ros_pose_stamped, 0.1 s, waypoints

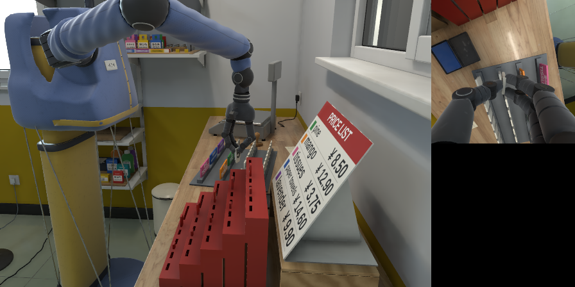R 719 -163 166, -5 2 -100, -96 28 6, 0, tips 0 -10 176, 15 12 177, -15 12 177. Base. Camera 950 -1421 586, -23 92 -30, 97 24 -1
pose: {position: {x: 0.7185, y: -0.1626, z: 0.1664}, orientation: {x: 0.602, y: -0.798, z: -0.024, w: 0.014}}
gripper: {position: 0.0000}
thumb: {thumb_x: 0.0000, thumb_y: -0.0103, thumb_z: 0.1755}
index: {index_x: 0.0152, index_y: 0.0121, index_z: 0.1772}
middle: {middle_x: -0.0152, middle_y: 0.0117, middle_z: 0.1774}
base: {forward: 0.0000, left: 0.0000, turn_left: 0.000}

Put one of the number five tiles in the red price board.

pose: {position: {x: 0.7080, y: -0.2262, z: 0.1717}, orientation: {x: 0.473, y: -0.880, z: -0.025, w: 0.013}}
thumb: {thumb_x: 0.0000, thumb_y: 0.0132, thumb_z: 0.1624}
index: {index_x: 0.0152, index_y: -0.0061, index_z: 0.1689}
middle: {middle_x: -0.0152, middle_y: -0.0062, middle_z: 0.1691}
base: {forward: 0.0001, left: 0.0006, turn_left: -0.001}
